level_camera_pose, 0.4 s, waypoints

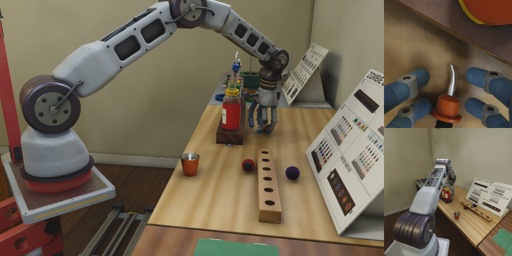R 247 376 1147, -10 99 10, -32 -13 94, 37, tips 18 -26 147, 18 26 147, -18 26 147, -18 -27 147. Base. Camera 400, 0 31 95, 100 1 0
R562594537490599510468487594037t500500500i500500500m500500500r500500500 B500500500

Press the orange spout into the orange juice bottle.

R562594537490599510468487594028t500505500i500494500m500495500r500505500
